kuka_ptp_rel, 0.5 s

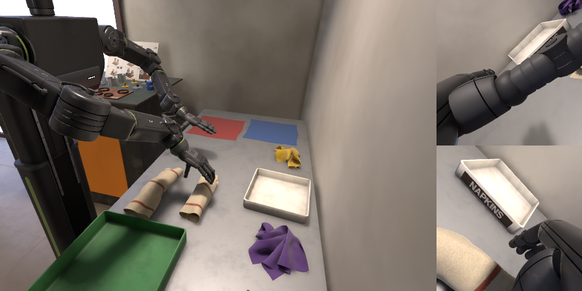R joints 74 14 -114 91 27 -65 103, 524 10 884, 7 0 -100, 100 4 7, 81, tips 13 -10 104, 17 87 105, 3 88 105, -11 88 103, -23 87 86. L joints 1 71 -46 120 -16 -34 83, 426 280 892, 31 -6 -95, -94 16 -31, 81, tips 102 -1 26, 23 -121 81, 4 -129 85, -14 -120 84, -32 -103 72. Torso joints 829. Base. Camera 755 -643 1383, -22 85 -48, 97 26 3

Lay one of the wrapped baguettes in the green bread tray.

R: PTP_REL {A1 -0.35, A2 -0.58, A3 0.32, A4 -1.89, A5 0.00, A6 0.80, A7 -0.85}
